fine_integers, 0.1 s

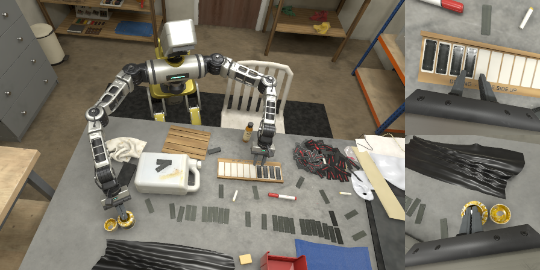R 691 -352 784, 57 13 -81, 23 -97 0, 1. L 561 328 744, 28 -11 -95, -35 -94 1, 30. Base. Camera 1090 -158 1848, -56 18 -81, 25 97 4
69100,-35204,78352,-29031,-3335,-9413,135,56079,32759,74350,29953,-5472,4651,2967,0,0,0

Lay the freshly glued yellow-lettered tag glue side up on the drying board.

69101,-35195,78451,-29033,-3332,-9413,22,53224,29492,74827,28840,-8612,4538,2967,-8,0,0
